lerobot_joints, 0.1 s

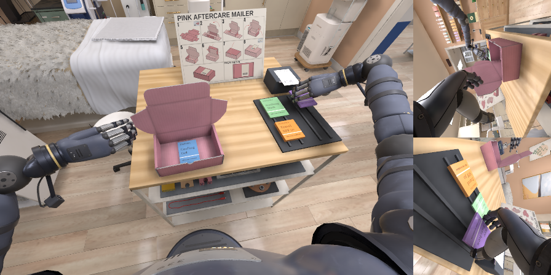R joints 50 51 -19 49 93 -90 -122, 604 -492 942, 50 3 -87, -7 100 0, 70, tips 15 4 125, 21 89 125, 4 89 125, -12 83 122, -28 85 109. L joints -10 42 13 135 87 -54 -97, 445 202 1028, 86 -23 -45, 19 97 -15, 78, tips 15 0 124, 21 -93 125, 4 -93 125, -13 -94 121, -28 -94 107. Torso joints 709. Base. Head -8 54. Camera 123 -11 1411, 58 -8 -81, -14 -99 0
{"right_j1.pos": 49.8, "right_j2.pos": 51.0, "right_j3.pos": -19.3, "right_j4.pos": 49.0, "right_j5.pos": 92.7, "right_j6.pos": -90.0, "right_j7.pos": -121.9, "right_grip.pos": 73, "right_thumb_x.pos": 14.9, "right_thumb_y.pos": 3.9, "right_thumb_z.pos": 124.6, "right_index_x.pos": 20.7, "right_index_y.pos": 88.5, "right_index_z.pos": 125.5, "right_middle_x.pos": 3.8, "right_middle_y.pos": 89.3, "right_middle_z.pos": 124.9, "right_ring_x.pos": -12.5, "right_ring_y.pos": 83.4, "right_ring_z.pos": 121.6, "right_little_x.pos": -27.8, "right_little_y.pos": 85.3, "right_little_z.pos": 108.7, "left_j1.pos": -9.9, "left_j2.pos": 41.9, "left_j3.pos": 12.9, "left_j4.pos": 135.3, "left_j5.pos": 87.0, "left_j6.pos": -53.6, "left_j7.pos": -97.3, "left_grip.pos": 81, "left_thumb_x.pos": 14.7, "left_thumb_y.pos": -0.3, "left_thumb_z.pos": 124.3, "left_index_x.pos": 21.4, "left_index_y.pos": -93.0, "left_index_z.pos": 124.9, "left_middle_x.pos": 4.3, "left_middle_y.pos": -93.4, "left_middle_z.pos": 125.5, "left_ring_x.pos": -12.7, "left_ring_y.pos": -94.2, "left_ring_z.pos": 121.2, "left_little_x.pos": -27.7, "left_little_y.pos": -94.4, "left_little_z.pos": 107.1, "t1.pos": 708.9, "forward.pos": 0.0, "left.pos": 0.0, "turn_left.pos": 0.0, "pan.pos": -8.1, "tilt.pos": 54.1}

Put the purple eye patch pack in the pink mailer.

{"right_j1.pos": 39.8, "right_j2.pos": 55.8, "right_j3.pos": -16.8, "right_j4.pos": 67.7, "right_j5.pos": 97.7, "right_j6.pos": -85.8, "right_j7.pos": -110.5, "right_grip.pos": 57, "right_thumb_x.pos": 15.3, "right_thumb_y.pos": 16.8, "right_thumb_z.pos": 124.9, "right_index_x.pos": 20.5, "right_index_y.pos": 79.5, "right_index_z.pos": 125.7, "right_middle_x.pos": 3.7, "right_middle_y.pos": 85.2, "right_middle_z.pos": 124.4, "right_ring_x.pos": -12.5, "right_ring_y.pos": 83.1, "right_ring_z.pos": 121.6, "right_little_x.pos": -27.4, "right_little_y.pos": 85.7, "right_little_z.pos": 109.0, "left_j1.pos": -10.0, "left_j2.pos": 41.9, "left_j3.pos": 12.9, "left_j4.pos": 135.3, "left_j5.pos": 87.0, "left_j6.pos": -53.6, "left_j7.pos": -97.4, "left_grip.pos": 81, "left_thumb_x.pos": 14.8, "left_thumb_y.pos": -0.4, "left_thumb_z.pos": 124.4, "left_index_x.pos": 21.4, "left_index_y.pos": -93.0, "left_index_z.pos": 124.8, "left_middle_x.pos": 4.3, "left_middle_y.pos": -93.2, "left_middle_z.pos": 125.5, "left_ring_x.pos": -12.6, "left_ring_y.pos": -93.7, "left_ring_z.pos": 121.6, "left_little_x.pos": -28.4, "left_little_y.pos": -94.1, "left_little_z.pos": 107.5, "t1.pos": 709.6, "forward.pos": 0.0, "left.pos": 0.0, "turn_left.pos": 0.0, "pan.pos": -8.1, "tilt.pos": 54.1}
